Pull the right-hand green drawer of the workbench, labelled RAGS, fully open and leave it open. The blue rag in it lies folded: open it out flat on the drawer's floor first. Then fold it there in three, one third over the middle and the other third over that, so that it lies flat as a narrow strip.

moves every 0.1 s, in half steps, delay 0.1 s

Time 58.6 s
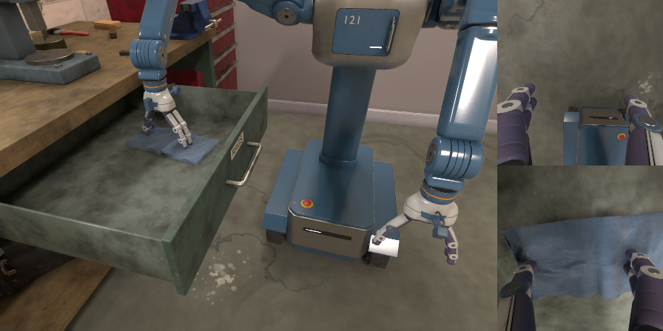C536 R436609445499600501589502454126t500425646i512574646m488574646e456505513 L587636362498600495405499530126t500575645i512426647m488426647e606510412

R494496517
R494498517500500500500
R494498517
R492496516
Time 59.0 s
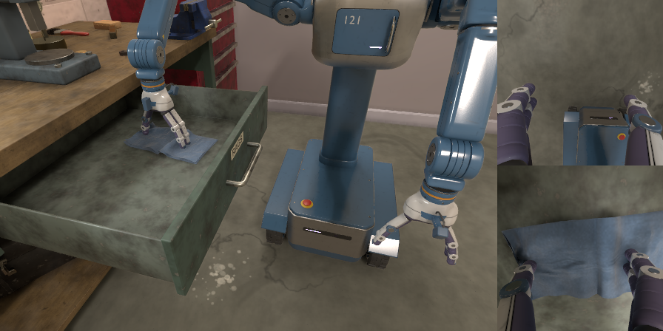C536 R435609446499600500589501454126t500425646i512573646m488574647e456506514 L587636362498600495405499530126t500575645i512426647m488426647e606510412

R492496516i500499501
R494496517
R494496517m500499501
R494496517
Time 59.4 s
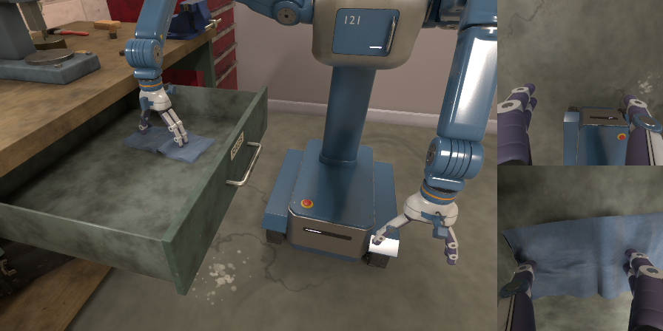C536 R433609446499600500589501454126t500425646i512574647m488573647e455507515 L587636362498600495405499530126t500575645i512426647m488426647e606510412

R496496518
hold
hold
hold
